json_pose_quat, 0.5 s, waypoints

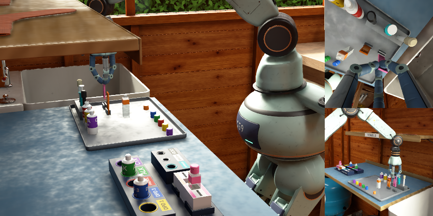R 474 -274 112, 0 0 -100, 1 -100 0, 0, tips 0 -7 145, 8 4 146, -7 3 146. Base. Camera 718 1226 512, -27 -91 -32, -96 29 -1
{"arm": {"position": [0.474, -0.274, 0.112], "rotation": [0.001, 1.000, 0.004, 0.001], "gripper": 0.000, "thumb": [0.000, -0.007, 0.145], "index": [0.008, 0.004, 0.146], "middle": [-0.007, 0.003, 0.146]}, "base": [0.000, 0.000, 0.000]}

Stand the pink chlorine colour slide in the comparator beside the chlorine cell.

{"arm": {"position": [0.466, -0.190, 0.197], "rotation": [0.000, 1.000, 0.004, 0.000], "gripper": 0.001, "thumb": [0.000, -0.001, 0.142], "index": [-0.002, 0.000, 0.140], "middle": [0.004, -0.002, 0.140]}}
